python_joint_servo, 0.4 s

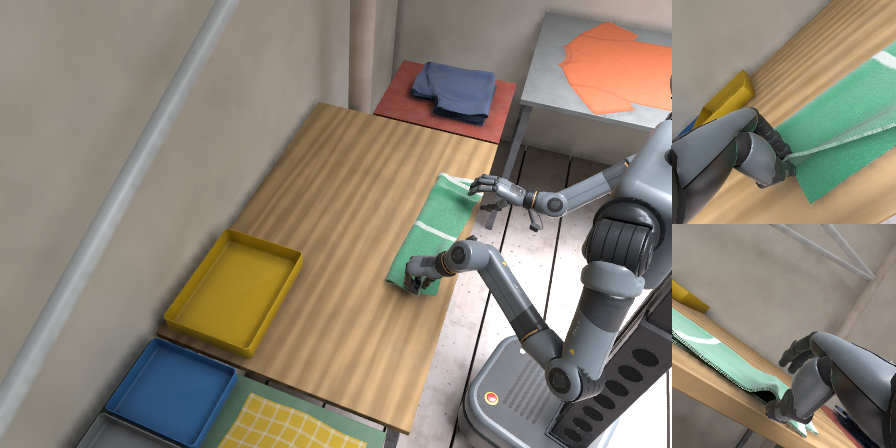R joints -2 51 -54 101 -92 -42 134, 468 -121 48, 72 19 -67, 64 17 75, 54, tips 17 11 124, 27 82 125, 6 82 124, -16 83 121. L joints -17 30 -24 123 -9 -70 51, 439 255 36, 0 1 -100, -96 -29 -1, 0, tips 17 -31 124, 24 -48 124, 6 -49 125, -13 -48 121. Torso joints 711. Base. Camera 77 1040 1234, 42 -51 -75, -77 -64 0
right.servo_j([-0.034, 0.892, -0.948, 1.766, -1.611, -0.727, 2.330])
right.gripper.move(0.054)
right.move_thumb(0.017, 0.011, 0.124)
right.move_index(0.027, 0.082, 0.125)
right.move_middle(0.006, 0.082, 0.124)
right.move_ring(-0.016, 0.083, 0.121)
left.servo_j([-0.294, 0.518, -0.425, 2.153, -0.161, -1.217, 0.883])
left.gripper.move(0.000)
left.move_thumb(0.017, -0.031, 0.124)
left.move_index(0.024, -0.048, 0.124)
left.move_middle(0.006, -0.049, 0.125)
left.move_ring(-0.013, -0.048, 0.121)
torso.move(0.711)
base.move(0.000, 0.000, 0.000)

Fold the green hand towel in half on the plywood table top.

right.servo_j([-0.003, 0.858, -0.945, 1.733, -1.597, -0.707, 2.316])
right.move_middle(0.006, 0.081, 0.124)
right.move_ring(-0.016, 0.082, 0.121)
left.move_thumb(0.020, -0.061, 0.112)
left.move_index(0.023, -0.033, 0.117)
left.move_middle(0.006, -0.040, 0.120)
